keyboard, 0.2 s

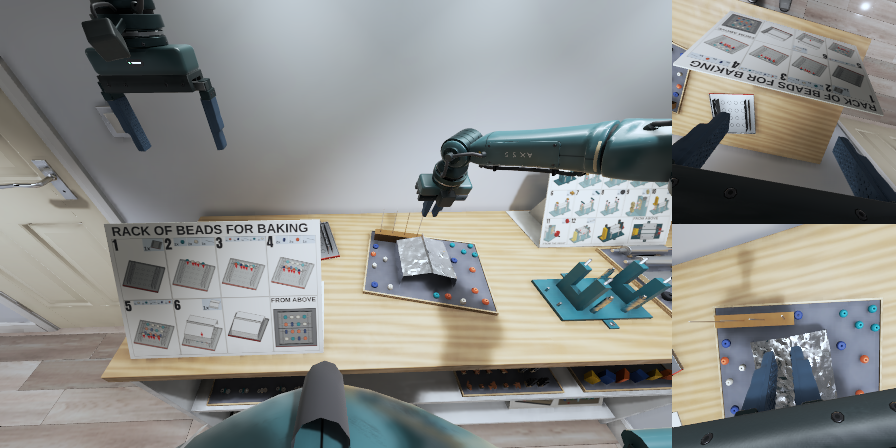R 252 399 512, 2 96 27, 100 -2 -2, 16. L -244 151 373, 0 100 0, -100 0 -4, 110. Base. Camera 573, 0 65 76, 100 0 0

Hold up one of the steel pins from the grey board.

R> d3 f12 w7 i1 e2
